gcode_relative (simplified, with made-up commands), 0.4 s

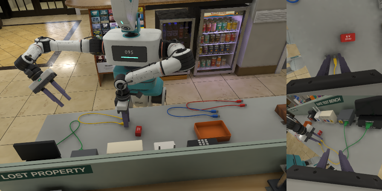R 460 -267 169, 9 66 -75, 51 -68 -53, 39. L 410 29 18, 0 0 -100, 99 11 0, 32. Base. Camera 1158 304 762, -79 -18 -59, -19 98 -5

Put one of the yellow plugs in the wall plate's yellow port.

T2 G91 G1 X-0.1 Y-0.2 Z-4.3 A0.0 B0.0 C0.0 S0.0
